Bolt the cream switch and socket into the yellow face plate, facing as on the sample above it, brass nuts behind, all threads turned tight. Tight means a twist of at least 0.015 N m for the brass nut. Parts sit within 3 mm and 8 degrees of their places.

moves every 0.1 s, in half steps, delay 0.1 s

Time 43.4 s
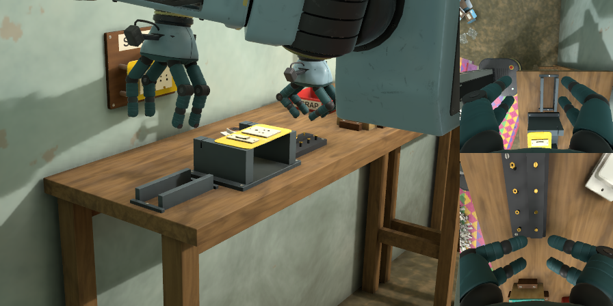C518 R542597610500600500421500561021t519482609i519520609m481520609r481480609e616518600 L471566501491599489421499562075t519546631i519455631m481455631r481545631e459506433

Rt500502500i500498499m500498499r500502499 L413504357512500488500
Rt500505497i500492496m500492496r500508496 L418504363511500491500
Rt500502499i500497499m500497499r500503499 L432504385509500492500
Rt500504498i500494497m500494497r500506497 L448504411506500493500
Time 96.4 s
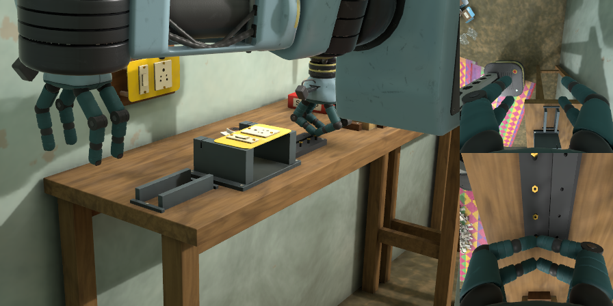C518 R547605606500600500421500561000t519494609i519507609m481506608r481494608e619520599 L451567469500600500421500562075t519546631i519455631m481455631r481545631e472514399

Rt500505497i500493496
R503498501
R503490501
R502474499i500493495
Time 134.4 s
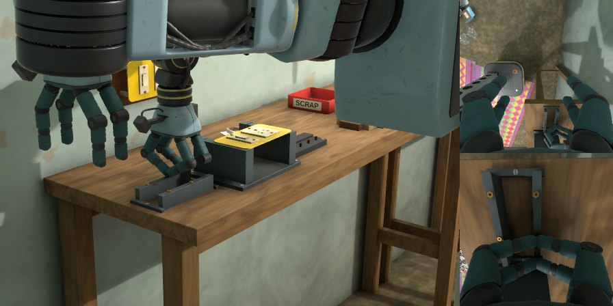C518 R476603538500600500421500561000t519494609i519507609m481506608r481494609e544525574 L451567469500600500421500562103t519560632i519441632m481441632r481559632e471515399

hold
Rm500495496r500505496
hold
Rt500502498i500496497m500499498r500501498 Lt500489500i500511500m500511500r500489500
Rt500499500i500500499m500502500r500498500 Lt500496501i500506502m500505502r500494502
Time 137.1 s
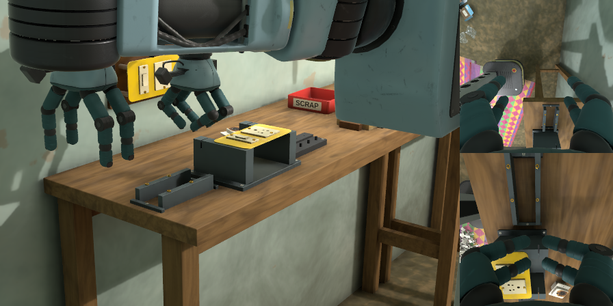C518 R491582554499600500421499561014t519485609i519515609m481515609r481485610e559512589 L455571480500600499421501562094t519555631i519445631m481445631r481555631e467513406

R625478616e605478556 L558556647
R627484615 L559558649
R628486614 L560558648
R630488613 L560558648e483516630
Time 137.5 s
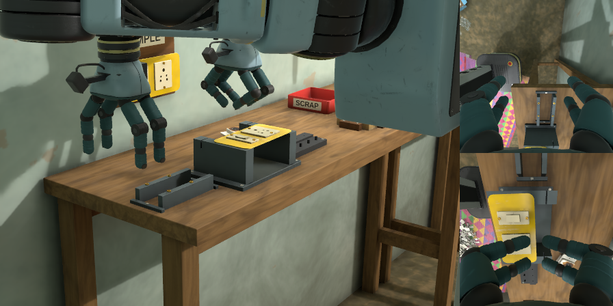C518 R510579572499600500421499561014t519485609i519515609m481515609r481485610e582510599 L464580503500600498421501562094t519555631i519445631m481445631r481555631e459513430

R629488616 L556554637
R629488616501500497500 L548546614
R628488614 L536534582
R628488614 L521518548
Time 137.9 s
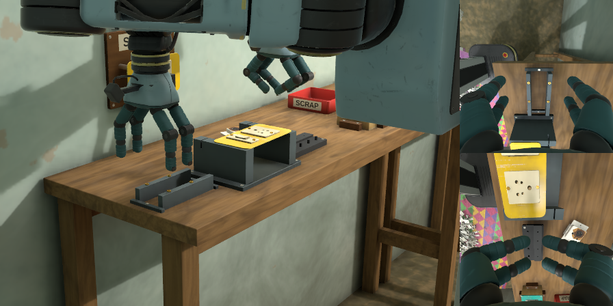C518 R528577588499600500421499561014t519485609i519515609m481515609r481485610e606512601 L470587520500600498421501562094t519555631i519445631m481445631r481555631e459516450

R628488614
R628488614 L504504509503498501500
R628488612
R625488611
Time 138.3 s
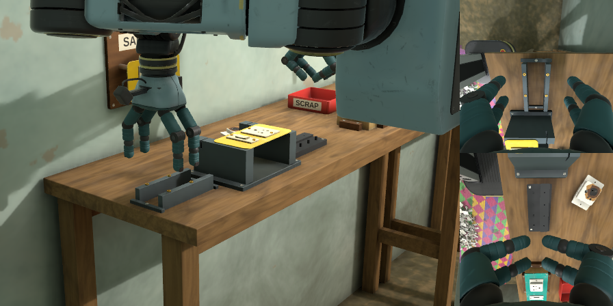C518 R547574606499600500421499561014t519485609i519515609m481515609r481485610e626515596 L471588522500600500421500561094t519555631i519445631m481445631r481555631e459517453

R611490600
R592494580 L503500501
R563496555
R537500534
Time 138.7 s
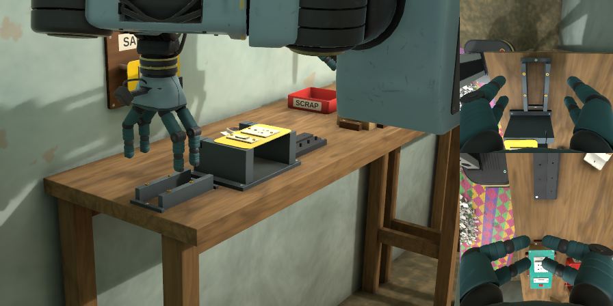C518 R563572620499600500421500561014t519485609i519515609m481515609r481485610e636518591 L471588522500600500421500561094t519555631i519445631m481445631r481555631e459517453

R518502516
hold
hold
hold
hold
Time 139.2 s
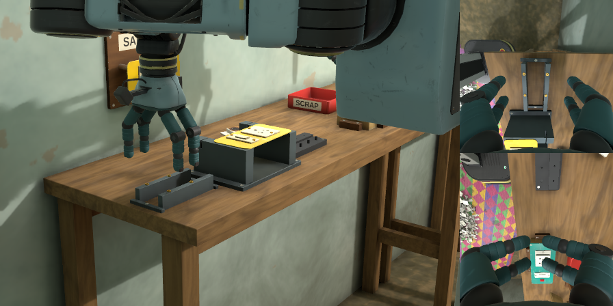C518 R565572621500600500421500561014t519485609i519515609m481515609r481485610e636518591 L471588522500600500421500561094t519555631i519445631m481445631r481555631e459517452

hold
hold
R499504503 L502502499
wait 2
L501502502
hold
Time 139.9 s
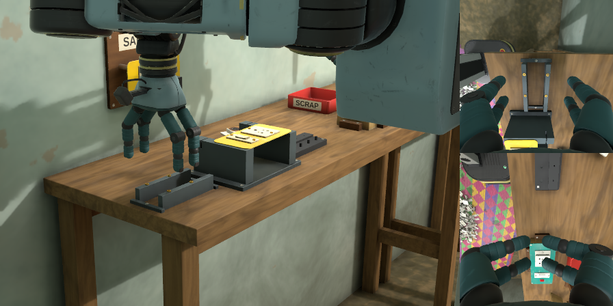C518 R564573621500600500421500561014t519485609i519515609m481515609r481485610e636518591 L471588522500600500421500561094t519555631i519445631m481445631r481555631e459517452

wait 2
L531488537
L559474570
L582466597
L595468607500498500500
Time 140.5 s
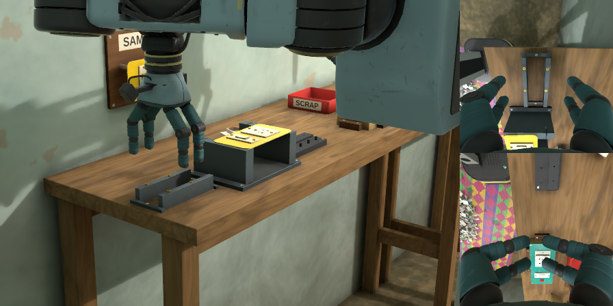C518 R564573621500600500421500561014t519485609i519515609m481515609r481485610e636518591 L478585530500600500421500561094t519555631i519445631m481445631r481555631e461516461

L605474605
L612484597
L617490593503498501500
L615494587
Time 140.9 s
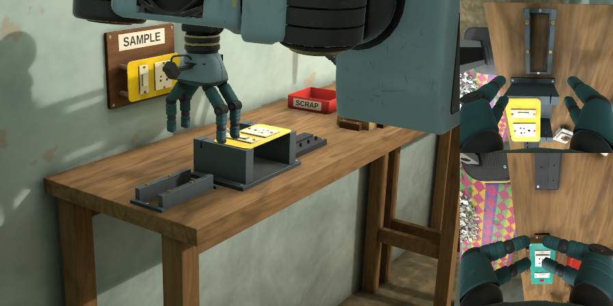C518 R564573621500600500421500561014t519485609i519515609m481515609r481485610e636518591 L495581546500600499420500560094t519555631i519445631m481445631r481555631e470516479

L601496576502498499500
L580498559502498499500
L552500538
hold
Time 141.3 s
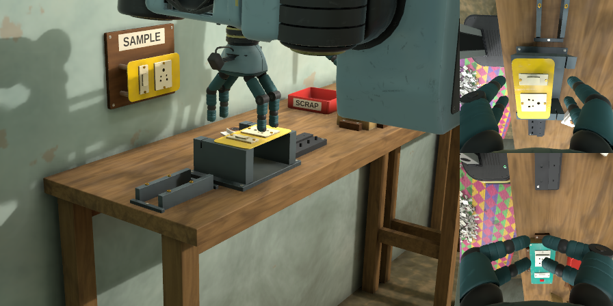C518 R564573622500600500421500561014t519485609i519515609m481515609r481485610e636518591 L508580556500600499420500560094t519555631i519445631m481445631r481555631e480517491

hold
hold
hold
hold
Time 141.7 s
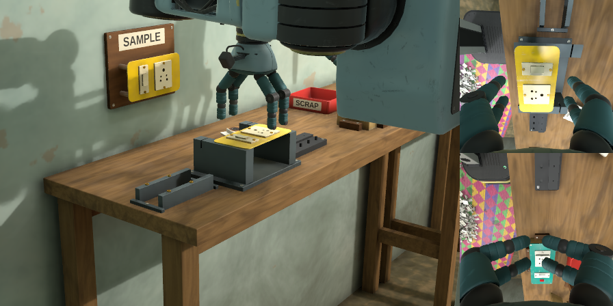C518 R564573621500600500421500561014t519485609i519515609m481515609r481485610e636518591 L510580557500600500420500559094t519555631i519445631m481445631r481555631e481517491

hold
R503502501
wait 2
L502528504
L502550504
L502558504
L501548502
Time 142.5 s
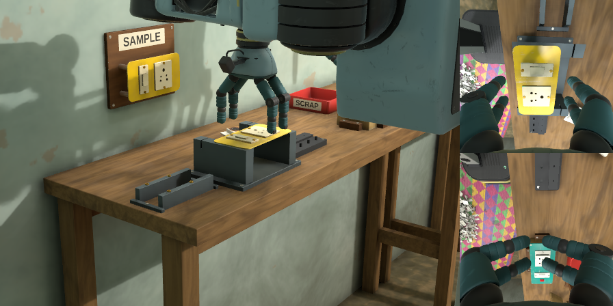C518 R564573621500600500421500561014t519485609i519515609m481515609r481485610e636518591 L510585557500600500420500559094t519555631i519445631m481445631r481555631e482519492

L501532502
hold
hold
hold
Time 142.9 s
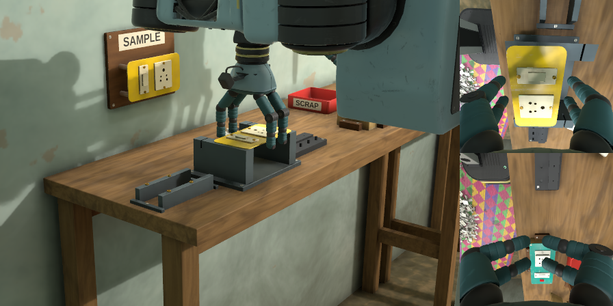C518 R564573621500600500421500561014t519485609i519515609m481515609r481485610e636518591 L509589557500600500420500559094t519555631i519445631m481445631r481555631e482521492

hold
Lt500494500i500506500m500506500r500494500
Lt500496500i500502500m500502500r500498500
Lt500495501i500508501m500508501r500492501
Lt500495500i500505500m500505500r500495500
